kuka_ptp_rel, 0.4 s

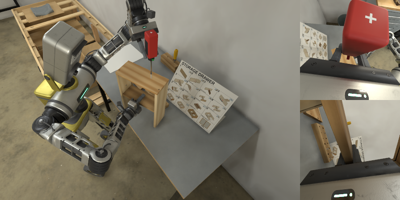R joints 89 16 -118 113 -53 -37 46, 382 166 175, 31 95 0, 0 0 100, 15. L joints 124 38 -62 80 109 -96 9, 440 128 542, 46 -52 -72, -75 -66 -1, 42. Torso joints 367. Base. Camera 596 -438 1001, -16 58 -80, 96 27 0

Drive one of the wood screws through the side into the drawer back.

R: PTP_REL {A1 -0.01, A2 -0.01, A3 0.02, A4 -0.06, A5 -0.02, A6 0.05, A7 0.05}
R: GRIP(0.0)
L: PTP_REL {A1 -3.19, A2 0.65, A3 0.13, A4 2.60, A5 -0.51, A6 2.33, A7 -0.02}
L: GRIP(31.5)
